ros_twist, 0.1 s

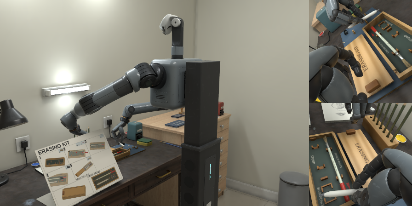R 494 7 78, -40 11 -91, 68 70 -21, 0, tips 16 36 124, 24 55 125, 6 44 65, -13 42 58. L 562 226 76, -1 1 -100, -4 100 1, 16, tips 17 -24 108, 26 -69 109, 6 -43 75, -13 -40 67. Base. Camera -901 1300 696, 64 -75 -19, -76 -65 0

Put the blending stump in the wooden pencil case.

right_twist: {linear: {x: -0.065, y: 0.134, z: -0.008}, angular: {x: -0.05, y: 0.15, z: -1.15}}
right_gripper: {position: 0.000}
right_thumb: {thumb_x: 0.000, thumb_y: 0.000, thumb_z: 0.000}
right_index: {index_x: 0.000, index_y: 0.000, index_z: 0.000}
right_middle: {middle_x: 0.000, middle_y: 0.000, middle_z: 0.000}
right_ring: {ring_x: 0.000, ring_y: 0.000, ring_z: 0.000}
left_twist: {linear: {x: 0.000, y: 0.000, z: 0.000}, angular: {x: 0.00, y: 0.00, z: 0.00}}
left_gripper: {position: 0.016}
left_thumb: {thumb_x: 0.000, thumb_y: 0.000, thumb_z: 0.000}
left_index: {index_x: 0.000, index_y: 0.000, index_z: 0.000}
left_middle: {middle_x: 0.000, middle_y: 0.000, middle_z: 0.000}
left_ring: {ring_x: 0.000, ring_y: 0.000, ring_z: 0.000}
cmd_vel: {linear: {x: 0.000, y: 0.000}, angular: {z: 0.00}}
